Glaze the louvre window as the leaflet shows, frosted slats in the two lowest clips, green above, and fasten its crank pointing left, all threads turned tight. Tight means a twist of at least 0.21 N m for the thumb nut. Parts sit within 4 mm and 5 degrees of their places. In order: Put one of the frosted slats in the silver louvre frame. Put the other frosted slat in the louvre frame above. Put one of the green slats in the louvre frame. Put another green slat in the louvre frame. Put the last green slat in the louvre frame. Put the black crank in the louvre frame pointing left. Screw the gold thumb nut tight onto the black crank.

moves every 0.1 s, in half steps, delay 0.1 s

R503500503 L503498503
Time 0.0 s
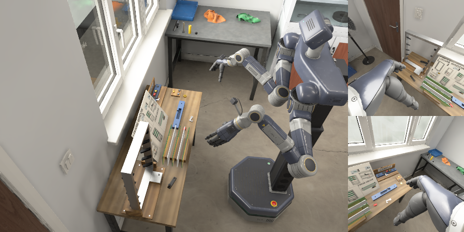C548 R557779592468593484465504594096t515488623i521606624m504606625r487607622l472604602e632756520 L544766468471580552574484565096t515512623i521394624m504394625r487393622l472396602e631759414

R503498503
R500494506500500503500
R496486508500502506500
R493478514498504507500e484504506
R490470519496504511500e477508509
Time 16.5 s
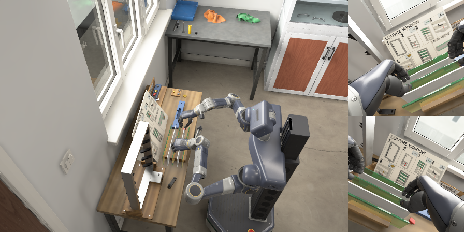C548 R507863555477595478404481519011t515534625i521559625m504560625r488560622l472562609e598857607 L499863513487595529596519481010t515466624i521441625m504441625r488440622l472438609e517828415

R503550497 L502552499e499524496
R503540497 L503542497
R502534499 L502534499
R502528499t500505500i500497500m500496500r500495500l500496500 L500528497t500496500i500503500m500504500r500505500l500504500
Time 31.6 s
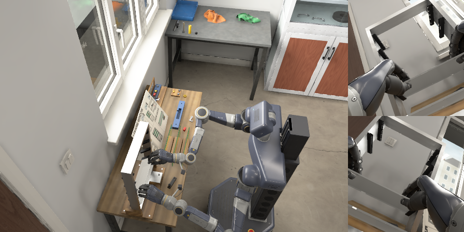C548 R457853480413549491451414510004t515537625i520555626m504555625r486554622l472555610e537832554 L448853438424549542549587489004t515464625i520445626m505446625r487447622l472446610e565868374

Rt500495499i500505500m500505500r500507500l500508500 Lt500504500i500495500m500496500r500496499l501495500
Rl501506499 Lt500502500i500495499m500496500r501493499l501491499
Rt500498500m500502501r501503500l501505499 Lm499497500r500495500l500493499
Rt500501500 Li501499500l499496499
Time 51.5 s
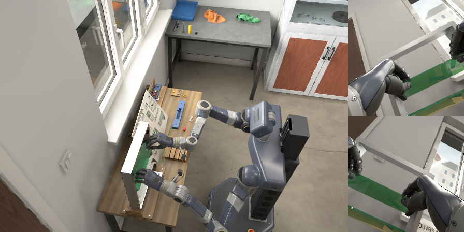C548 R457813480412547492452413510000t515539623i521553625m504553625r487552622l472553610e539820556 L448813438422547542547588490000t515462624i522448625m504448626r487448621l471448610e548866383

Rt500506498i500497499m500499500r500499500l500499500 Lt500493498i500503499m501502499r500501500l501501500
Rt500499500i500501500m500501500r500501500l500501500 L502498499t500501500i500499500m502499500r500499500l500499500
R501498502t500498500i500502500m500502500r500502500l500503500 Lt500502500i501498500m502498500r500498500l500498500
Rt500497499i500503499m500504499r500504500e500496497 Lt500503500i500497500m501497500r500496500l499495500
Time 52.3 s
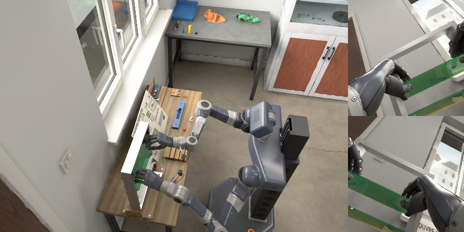C548 R457813480412547491453413510008t515534623i521557625m504557624r487557622l472558610e539819557 L448813437422547542547588490010t515467624i522443625m507443626r487443622l471442609e547866383

R523482496i500502500r500502499 L524482498i499498500m498498500
R545464494 L545464494e511484483
R566446491499500498500 L566444491500500497500m499500499
R578442499499500493500e511460507 L579440501499500493500
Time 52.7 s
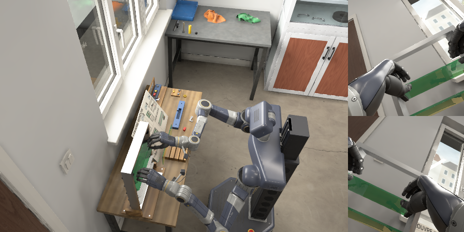C548 R463808478412547491452413510010t515534624i521559625m504559625r487560621l473563609e540816557 L455808436422547542548587490011t515466624i521441625m505441626r487440622l472437609e550863379

R579462528499500483500e517466530 L578464531497500484500m499500500l500501500
R564492561496500474500e524482556 L566494562494500474500
R535530585493500470500l500499500e526510575 L538528586493500470500
R512556597493500467500e530530582 L513554596494500468500
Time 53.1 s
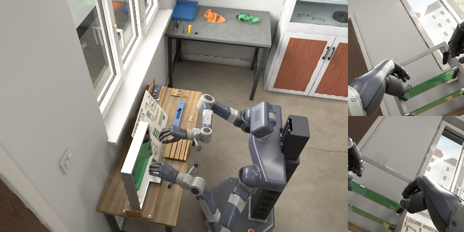C548 R479803486420559490440421512010t515534624i521559625m504559625r487560621l473563609e545812568 L470803444430559540560579488011t515466624i521440625m504440625r487440622l472438609e546853377

R503566600493500467500e536540582 L503564597494500468500
R503566597494500468500e540544579 L503564597493502470500
R505564595495500470500e545542572 L505564595493502470500
R505564595495500470500e551544570 L505564595494500468500
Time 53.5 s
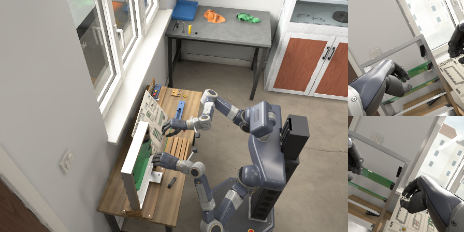C548 R480818508437576486423439516010t515534624i521559625m504559625r487560621l473562609e554821586 L472818465447576537577562484011t515466624i521440625m504441626r487440622l472438609e534846386

R503566597494500471500e553544560 L505566595495500470500
R502568595494500471500e556546557 L503568594494500471500
R504570591495500473500e554542549 L502570592494500474500
R505574590496500474500e554546539 L505574590495500475500
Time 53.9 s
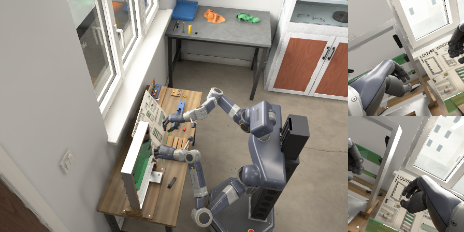C548 R482834529455587482411458518010t515534624i521559625m504559625r487560621l473562609e567831598 L473834486466588534589542482011t515466624i521440625m504441626r487440622l472438609e524843400

R504578588496500477500e555546534 L505576587496500477500
R504576586497500481500 L506576584497500481500
R507580583497502484500 L506580581497500484500
R508576574497502487500 L507576573497500487500e488520560
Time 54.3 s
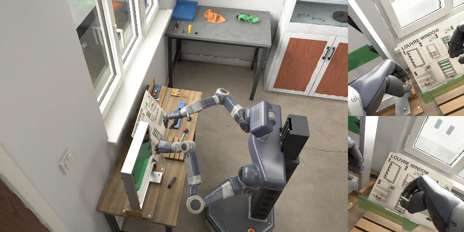C548 R483852548470593480405474519010t515534624i521559625m504559625r487560621l473562609e579842605 L475852506481593531595526481011t515466624i521440625m504441626r487440622l472438609e518846416

R505562559498500488500 L507562557498500491500e493514545
R504542539499500493500 L504542539500500494500
R503520516 L503518516
L504504502
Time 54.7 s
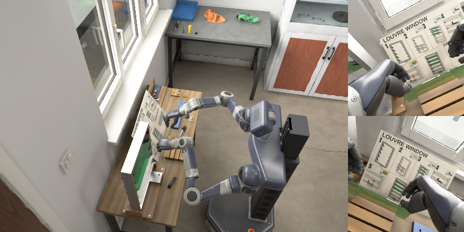C548 R484864560477595478404481520010t515534624i521559625m504559625r487560621l473562609e585848606 L476864517487595529596519480011t515466624i521440625m504441626r487440622l472438609e518849423

L503498497500500500500
hold
R502498499
hold
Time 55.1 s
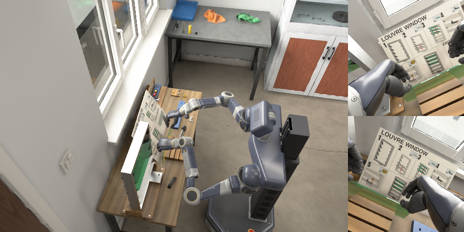C548 R484864560476595478404481520010t515534624i521559625m504559625r487560621l473562609e585847606 L476865518487595529596519481011t515466624i521440625m504441626r487440622l472438609e518849424

R502498496 L500498497
R502498493 L500498494
hold
hold
hold
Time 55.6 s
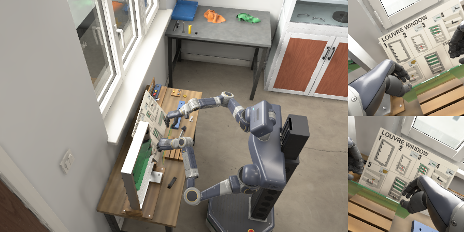C548 R484864559476595478404481520010t515534624i521559625m504559625r487560621l473562609e585847606 L476864517487595529596519481011t515466624i521440625m504441626r487440622l472438609e518849423

R502518499 L501520502
R500538500502498499500 L501538502
R500542500e506518498 L500542500
R502536499e507516499 L500536500
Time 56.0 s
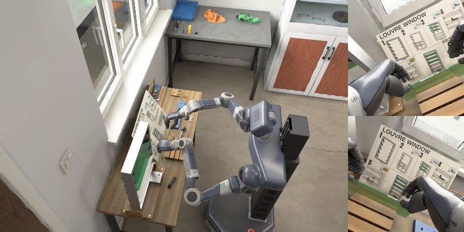C548 R484870559477595478404481519010t515534624i521559625m504559625r487560621l473562609e586851605 L476870517487595529596519480011t515466624i521440625m504441626r487440622l472438609e519853423

R503530497e506518498 L502530499
R502526499t500503500i500497500m500496500r500497500l500496500e505516496 L502526499t500496500i500504500m500505500r500505500l500504500
R502516499t500504500i500496500m500495500r500496500 L502516499t500495500r500506500
Ri500496500m500495500r500496500l500495500 Lt500495500i500505500m500506500r500506500l500505500
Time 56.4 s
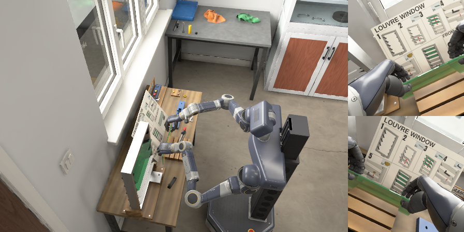C548 R484877559477595478404481519007t515536624i521558625m504557625r487559621l473560609e587854605 L476877518487595529596519480007t515464624i521442625m504443626r487443622l472440609e520856422

Rt500504500i500495500m500495500r500496500l500495500 Lt500495500i500505500m500506500r500505500l500505500
R502498499t500499500i500495500m500499500r500496500l500495500 Lt500500499i500505500m500501500l500505500
Rt501507498i500496499m500498499r500494500l500496500 Lt501491497i500504498m500503498r501503499l500505500
R502500499t503523490i499489495m501494496 Lt503474489i499511495m501506496r501505498
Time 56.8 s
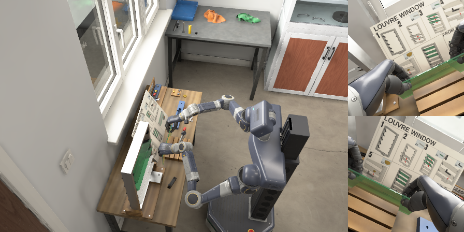C548 R484877559477595478404481519003t515536625i521554626m504554626r487554621l473554609e587854605 L476877518487595529596519480003t515464625i521446626m504447626r487447623l472446609e520856422

Rt505537480i499483491m501490495r501495498 Lt505460479i498517491m501510494r501506497l501501500
Rt506540476i499481489m501489494r502493497l501498499 Lt506457475i498519490m501511494l502502499
R502488499t506539477i500480489l501497499 L502488499i497519490m501512494r501506497l502503499
R502466499i501480490m500489494 L502466499
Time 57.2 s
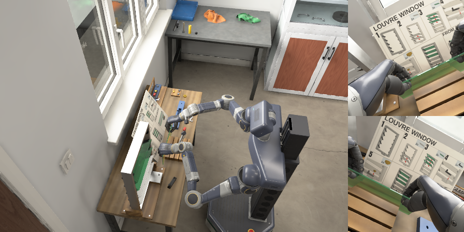C548 R484877559478595478404481519000t515540623i519553624m505553625r488553622l472554609e587853605 L476877517488595529596519480000t516461624i524447625m504448625r487448622l473447609e520856422

R502438496500502503500t505538478 L502440496501500502500t505459476i497520490l501503499e487462503
R502414493 L504416492r501507497
R505398478500502506500e473442502 L503398476502498506500
R505396456502502512500e470442499 L504396455503498513500
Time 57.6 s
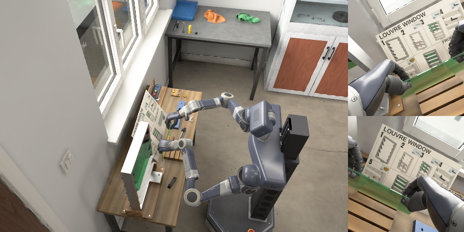C548 R484862558476595479404480519000t515539623i520553625m503553625r488552622l472553609e583844606 L476862517487595530596520479000t516461624i521447625m507448625r487448622l472447609e517847422

R508400435504502517500e464450491 L507400434504498517500
R508408420504502523500e459458485 L508408420505498522500
R507414415505502525500e455454481 L509414414505498525500
R509416414504502523500 L509416414505498525500
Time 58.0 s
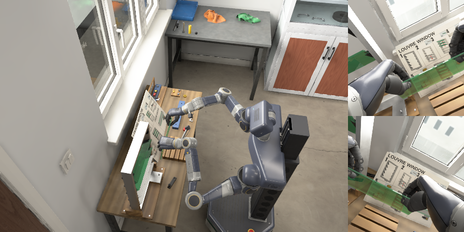C548 R485841543462591482408465518000t515539623i520553625m503553625r488552622l472553609e575833603 L476841502473591532592535481000t516461624i521447625m507448625r487448622l472447609e520841408

R509414414502502524500 L507416413505498525500
R509416414504502526500e444446456 L507418413507498523500
R509416414505502525500e446440451 L507416413507498523500e535494439
R509416414504502526500e448442445 L509416414505500525500e539494441
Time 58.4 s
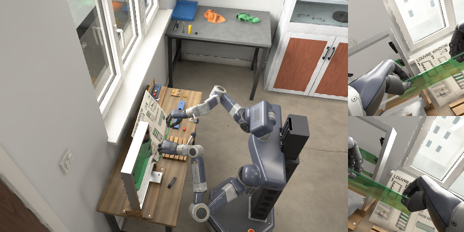C548 R485822524446583485416448516000t515539623i520553625m503553625r488552622l472553609e563821594 L477823483456583536584552483000t516461624i521447625m507448625r487448622l472447609e527840393

R509416414504502526500e453442438 L509416414505498525500e541498450
R507418415504502526500e457444434 L509418414505498525500t506459476m498512493r502507497l502503499e539506454
R507418415504502526500e458454426 L506418414505500525500e542508459
R507418415504502526500e450476416 L506420414507498523500e537510463
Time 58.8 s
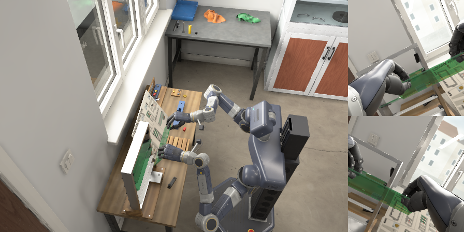C548 R486803505431572488428433514000t515539623i520553625m503553625r488552622l472553610e552809579 L477804463442571539572567484000t516461624i521447625m506448625r488448622l473447609e536840382

R507418415502502524500i499481491m502490495r501492496l502496499e447496406 L506418414507498523500e534510472
R507420415502502524500e452504399 L506418414506498526500e529510475
R496424417504502526500e465498406 L496424417506498526500e523514483
R478430422505500527500e473504410 L477430420506500526500e512516492
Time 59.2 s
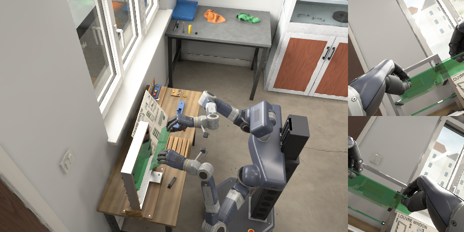C548 R486785486419558491441420511000t516539624i521553625m504553625r488552622l473553610e542807558 L477785444429558541558580487000t516461624i521447625m506448625r488448622l473447609e543842376

R461452441502500521500e481510435 L460452440505500522500
R450488474500502513500e490514469 L448486473505498512500
R457504499498502507500e495516497 L457504499
R482504507 L482504507
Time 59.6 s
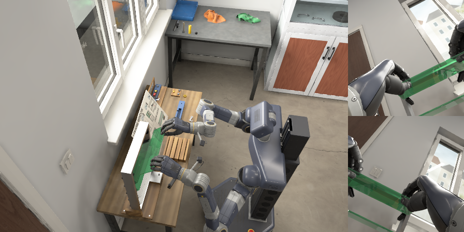C548 R476778475413548493451413509000t516539624i521553625m505553625r488552622l473553610e540809549 L467778433423548543548587489000t516461624i521447625m506448625r488448622l473447609e542844378

R501498504497500503500 L503498503501498502500i498519490m499511494l503503498
hold
hold
Lm501509495r501507496l502502499
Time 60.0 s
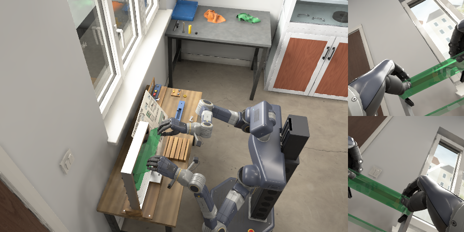C548 R475778475412547492452413509000t516539624i521553625m505553625r488552622l473553610e540810549 L466778433423547543548587490000t515461624i521447625m503448625r488448622l473447609e542845378

R501500504497502503500
R504498507 L502498506
hold
R504498505
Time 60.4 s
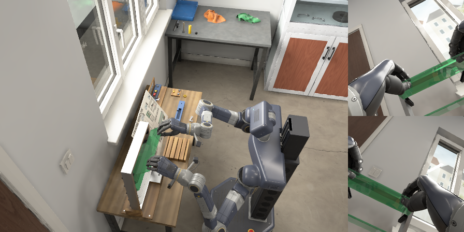C548 R475778476412547492453412509000t516539624i521553625m505553625r488552622l473553610e540810550 L466778434423547543548587490000t515461624i521447625m503447625r488448622l473446609e541845378

hold
hold
R495504504 L494504502t506460477m501510495r501507497l501502499
R487510506t504538479i498482491m500491496r501492496l502496498 L485512504
R482514507 L484514506503498500500
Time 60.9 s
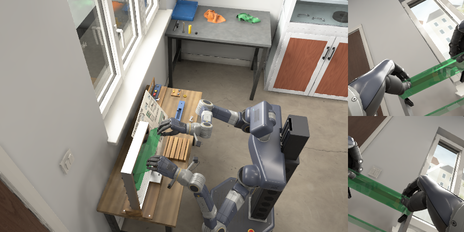C548 R473779476412547492453412509000t516539624i521553625m505553625r488552622l473553610e539811550 L465779434423547543548587490000t515461624i521447625m503447625r488447622l473446609e541846379

R482514507 L484514506
R482516507 L481516506
R477520507 L477518507
R471526509e498514507 L470526507
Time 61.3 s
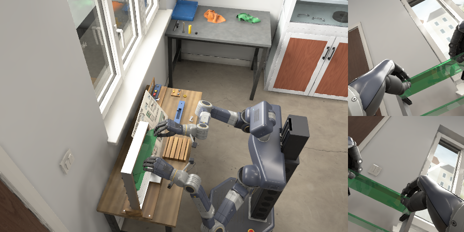C548 R468783477412547492453412509000t516539624i524553625m504552625r487552622l474553609e538815551 L460783435423547543548587490000t515461624i521447625m503447625r488447622l472446609e540849381

R467530510 L465530508
R468528509 L468528509
R472524508 L472524508
R487514506 L485512504
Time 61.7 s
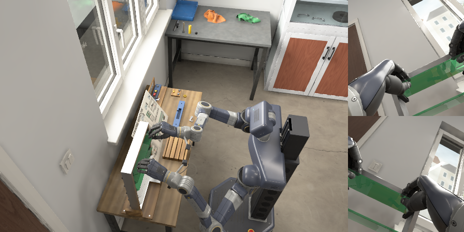C548 R460790479412547492453412509000t516539624i524552625m504552625r487552622l474553609e538818552 L452790437423547543548587490000t515461624i521447625m503447625r488447622l472446609e538854384

R500502503
hold
hold
hold
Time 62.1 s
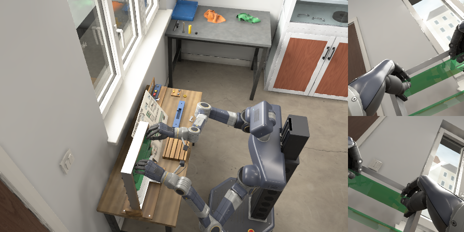C548 R459791479412547492453412509000t516539624i524553625m504552625r487552622l474553609e538819552 L450791437423547543548587490000t515461624i521447625m503447625r488447622l472446609e538854385

hold
L506496500
Rt503538478r501491495 L506494500
hold
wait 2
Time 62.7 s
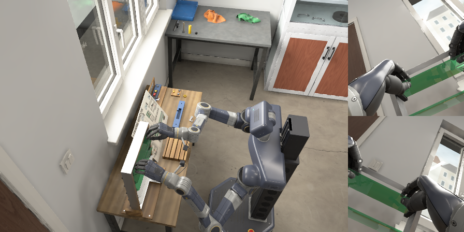C548 R459791479412547492453412509000t516539624i524552625m504552625r486551621l474553609e538819552 L451791437423547543548587490000t515461624i521447625m503447625r488447622l473446609e538854385

R504498502500500500500t501521492i497490496m500496498r501495498l501498499 L504496499500500500500t503478491i499510496m501505498r500504498l500501500
Rt500500501i500499500m500499500r501500500l501500500 L506496500t499500500i500501500m500501500r500501500l500501500
R504496502t500499500i501501500m500502500r500502500l500502500 L506496500t500501500i500499500m500499500r500498500l500498500
R506496500t500498500i501503500m500503500r500503500l500503500 L506496500t500502500i500497500m500497500r500497500l500497500
Rt500498499i501504500m500504500r500504500l500504500 L506496500t500502499i500496499m500496499r500496500l500495500
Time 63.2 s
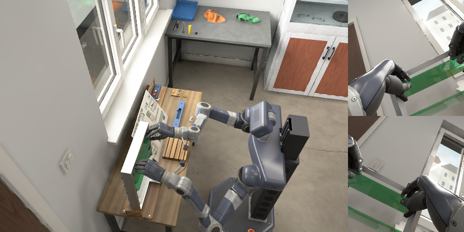C548 R459791479412547492453412509003t516536625i524554625m504554626r487553622l474554609e538819552 L451791437423547543548587490003t515464625i521445625m503446626r488446622l472445609e538854384

R508496501t500497499i500504500m500504500r500504500l500504500 L507494499t500503500i500496500m500496500r500496500l500496500
R517488499i500502500m500503500r500503500l500504500 L520486499t500502500i500498500m500496500r501496500l500496500
R530482498t499497500i498504500m500505500r500506500l499507500 L535480494t500503500i500496500m500495500r500494500l500495500
R558486501t499490501i499512500m500512500r501512500l499513500e505488509 L557490481t500511500i500488501m500488500r500488499l499487500e529504475
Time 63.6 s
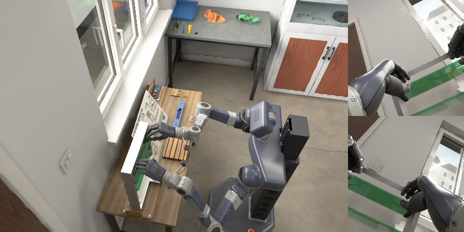C548 R462789479412547492453412509010t516533624i524558625m504558625r487557622l474559609e538818552 L454789436423547543548587491010t515466624i521441625m503441626r488441622l472440609e539853383

R580500508t499482501i498519500m500518500r501518500l498520500e507492520 L578512468t500519500i500480501m500482500r500484500l500483501e549526469
R589528519502500499500t500478500i498523500m500521500r501520500l498522500e506508532 L582542464494506500500t500523500i500477500m501478500r500481500l498479501
R587554534503500495500m500517500l500516500e508522543 L575568471488514495500t500499500i500501500m501500500r499500500l501498500
R573564556509498489500i499509500r500511500e516524562 L554582499477528491500t500501500i500500499m500499500r499497500l501499499
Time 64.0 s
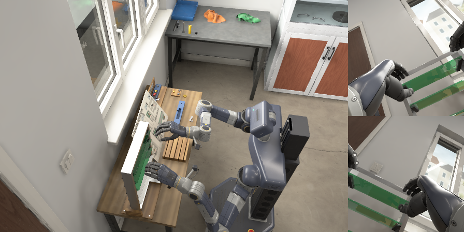C548 R479793481412547492452412509051t515514625i522580626m504579626r488578622l472583610e540819559 L470795429424548543548587487052t515486625i521420626m504420626r488422622l471418610e552862377

R558562574516496484500l501503500e527522582 L537586529467542489500t500506500i500494500m500494500r500491499l502493499
R544558589519496482500e538524591 L526582546463548487500t500520500i500480500m500481500r501483500l501484498
R537556597520496478500e549522592 L517578551461550485500t500525499i500475500m500477500r500478500l501482495
R534554597522496476500e559524594 L515576552461550485500t500520498i500484499m500481499r500484500l500485494
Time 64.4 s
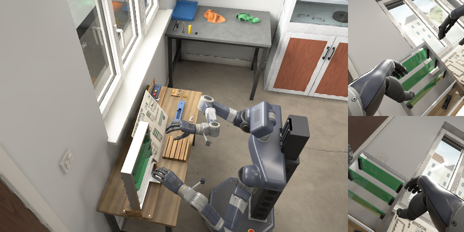C548 R491807498418558496443418497062t515508624i521585625m504586626r487586622l473589609e548824578 L478814435443565550545575452070t515495625i521410626m504411626r488412622l472409609e554864377

R533554595523496478500e569522591 L517576554461548485500i500491498r500488499l500491496
R532554596523496478500 L517578554461548491500t500504499r500493499l499495497
R532552596523496478500 L518580555462548498500m500498500
R533552595522494479500e595528569 L518580555462546508500
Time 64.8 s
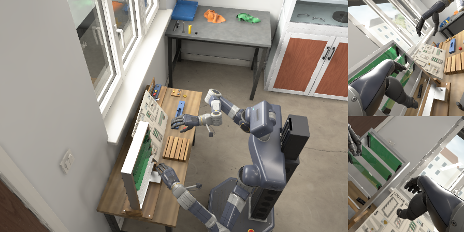C548 R499819519429571505430431482062t515508624i521585625m504586625r487586622l473589609e565830597 L482833446467583544525553419096t515510623i521401626m504396625r488396621l472399604e547861380

R532554593522494479500 L520578554464546520500
R532554593520496478500 L521578553467548523500
R532552593522496476500 L521580553467548523500
R532552593523496478500e601524530 L521582553467546523500e478504524
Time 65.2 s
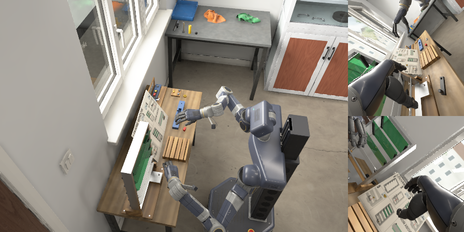C548 R506832540442580514421448469062t515508624i521585625m504586626r487586622l473589609e588837609 L486851458468589532486529405096t515510623i521401626m504395625r487395621l473400605e542863386

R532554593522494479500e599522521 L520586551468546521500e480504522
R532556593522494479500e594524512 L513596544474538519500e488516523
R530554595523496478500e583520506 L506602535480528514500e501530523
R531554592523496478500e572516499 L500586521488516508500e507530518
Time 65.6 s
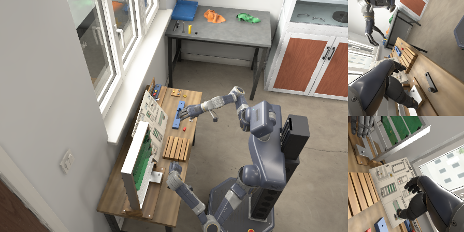C548 R514845562455585526415468458062t515508624i521585625m504586625r487586622l473589609e609842611 L489872468463590523454504411096t515510623i521401626m504395625r487395621l473400605e540867391

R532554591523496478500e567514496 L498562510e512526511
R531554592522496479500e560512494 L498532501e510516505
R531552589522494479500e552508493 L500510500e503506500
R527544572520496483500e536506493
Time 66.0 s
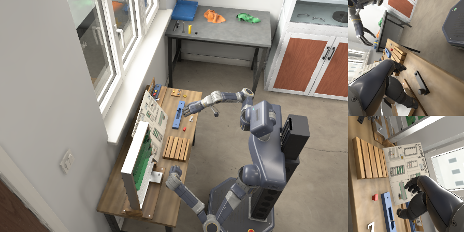C548 R521857583468586539413489452062t515508624i521585625m504586625r487586622l473589609e624845610 L489884471462590522450500413096t515510623i521400626m504395625r487395621l473400605e541871393

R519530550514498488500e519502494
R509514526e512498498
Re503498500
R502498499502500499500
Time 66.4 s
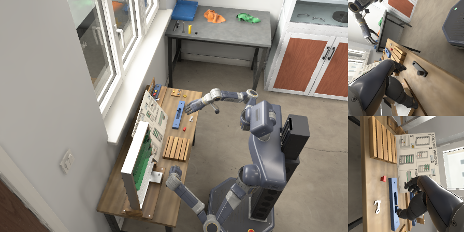C548 R524863593473585545414500450062t515508624i521585626m504586626r487586622l473589609e627846609 L489884471462590522450500413096t515510623i521400626m504395625r487395621l473400605e541871393

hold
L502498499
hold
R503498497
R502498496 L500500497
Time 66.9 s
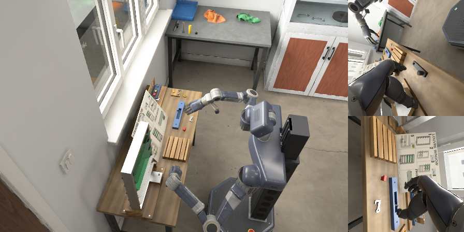C548 R524863593474585546414501450062t515508624i521585625m504586625r487586622l473589609e627845609 L489884471462590522450500413096t515510623i521400626m504395625r487395621l472400604e541871393

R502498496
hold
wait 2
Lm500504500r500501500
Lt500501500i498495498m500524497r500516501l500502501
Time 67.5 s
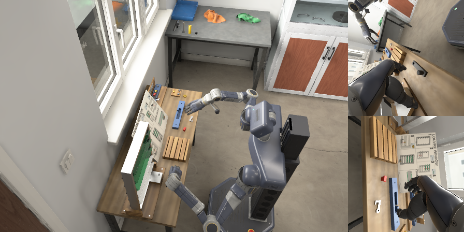C548 R525863592474585546414501450062t515508624i521585625m504586625r487586622l473589609e627845609 L489884470462590522450500413096t515510623i521400626m504396625r487395621l472400604e541871392

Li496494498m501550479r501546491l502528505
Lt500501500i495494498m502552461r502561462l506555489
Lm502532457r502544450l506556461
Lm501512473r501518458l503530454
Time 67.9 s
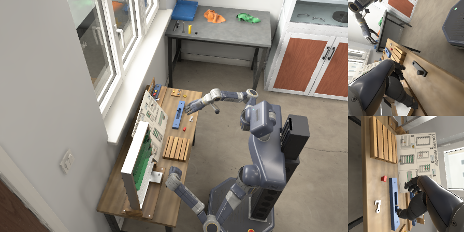C548 R525863592474585546414501450062t515508624i521585625m504586625r487586622l473589609e627845609 L489884470462590522450500413074t515512623i516395624m505451596r489453598l477445603e541871392

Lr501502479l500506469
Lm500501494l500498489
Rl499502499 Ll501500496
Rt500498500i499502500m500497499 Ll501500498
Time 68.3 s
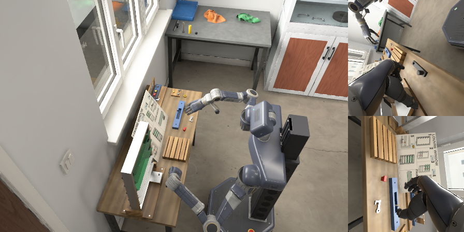C548 R525863592474585546414501450062t515508624i521585625m504586625r487586622l473589609e627845609 L489884470462590522450500413072t515512623i515394624m506456576r490460566l478461562e541871392

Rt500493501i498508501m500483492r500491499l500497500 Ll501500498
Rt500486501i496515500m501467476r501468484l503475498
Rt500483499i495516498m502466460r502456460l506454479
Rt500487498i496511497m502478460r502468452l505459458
